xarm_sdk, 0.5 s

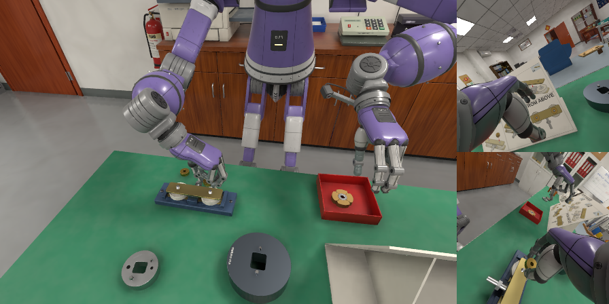R 522 -121 94, 0 0 -100, 1 100 0, 19, tips 16 29 124, 23 63 125, 5 63 126, -10 43 55. L 530 218 172, 42 2 -91, -88 -22 -41, 66, tips 15 -6 124, 24 -87 126, 6 -87 125, -10 -40 66. Base. Camera 912 40 534, -74 -20 -65, -22 97 -5
right.set_servo_cartesian([522.2, -121.1, 93.6, -179.7, -0.2, 179.7])
right.set_gripper_position(169)
right.move_thumb(15.6, 28.7, 124.4)
right.move_index(23.5, 62.9, 125.1)
right.move_middle(5.4, 62.7, 125.7)
right.move_ring(-9.9, 42.8, 55.4)
left.set_servo_cartesian([529.7, 217.5, 172.4, -155.4, -4.1, -77.8])
left.set_gripper_position(587)
left.move_thumb(14.7, -5.9, 124.2)
left.move_index(23.9, -87.5, 125.6)
left.move_middle(5.9, -87.0, 125.2)
left.move_ring(-9.9, -40.1, 65.5)
base.move(0.0, 0.0, 0.0)

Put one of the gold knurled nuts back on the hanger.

right.set_servo_cartesian([522.9, -119.7, 64.4, -179.7, -0.1, 179.7])
right.set_gripper_position(38)
right.move_thumb(16.4, 44.9, 119.5)
right.move_index(23.0, 56.5, 123.1)
right.move_middle(5.7, 52.7, 121.6)
right.move_ring(-9.8, 42.6, 55.8)
left.set_servo_cartesian([529.6, 217.6, 172.0, -155.5, -4.0, -77.8])
left.set_gripper_position(586)
left.move_thumb(14.8, -6.0, 124.3)
left.move_index(23.9, -87.3, 125.6)
left.move_middle(5.9, -86.4, 125.2)
left.move_ring(-9.9, -40.3, 65.3)
